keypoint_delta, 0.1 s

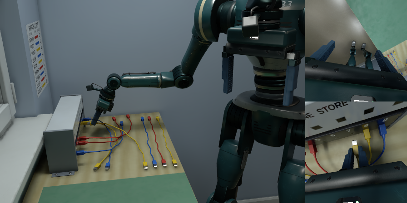R -284 544 1310, -49 87 -5, -9 0 100, 14. L 191 189 573, 0 100 0, -73 0 68, 110. Base. Camera 615, -1 33 94, 100 4 0

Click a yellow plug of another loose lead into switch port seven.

R496506499499500509500500482 L500500500 B500500500
